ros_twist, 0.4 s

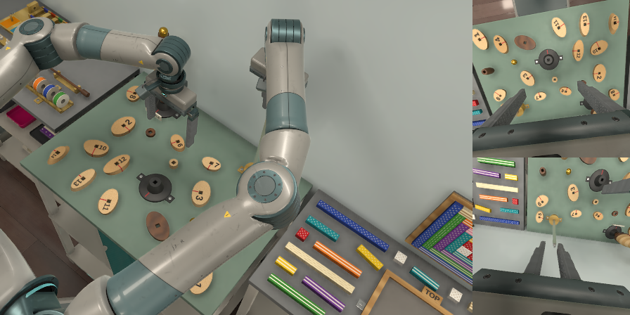R 778 -199 358, 19 0 -98, -1 100 0, 30. L 625 10 233, 0 0 -100, 0 100 0, 128. Base. Camera 51 -503 1199, 52 27 -81, 60 -79 13

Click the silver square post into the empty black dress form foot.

right_twist: {linear: {x: 0.016, y: 0.009, z: 0.006}, angular: {x: 0.00, y: 0.00, z: 0.00}}
right_gripper: {position: 0.030}
left_twist: {linear: {x: 0.000, y: 0.000, z: 0.000}, angular: {x: 0.00, y: 0.00, z: 0.00}}
left_gripper: {position: 0.128}
cmd_vel: {linear: {x: 0.000, y: 0.000}, angular: {z: 0.000}}
